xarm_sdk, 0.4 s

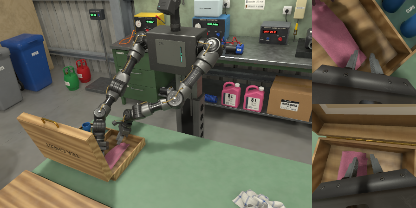R 768 -168 45, 55 25 -80, 41 -91 0, 36. L 558 -186 42, 38 -36 -85, -69 -72 0, 34. Base. Camera 1475 805 1102, -69 -50 -52, -53 84 -9
right.set_servo_cartesian([767.8, -167.8, 44.5, -179.8, -37.2, 23.9])
right.set_gripper_position(279)
left.set_servo_cartesian([557.7, -186.4, 42.0, -180.0, -31.7, -43.7])
left.set_gripper_position(266)
base.move(0.0, 0.0, 0.0)

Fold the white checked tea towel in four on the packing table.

right.set_servo_cartesian([749.8, -170.7, 117.8, -179.4, -38.4, 24.8])
left.set_servo_cartesian([554.1, -151.3, 116.3, -179.7, -32.8, -41.0])
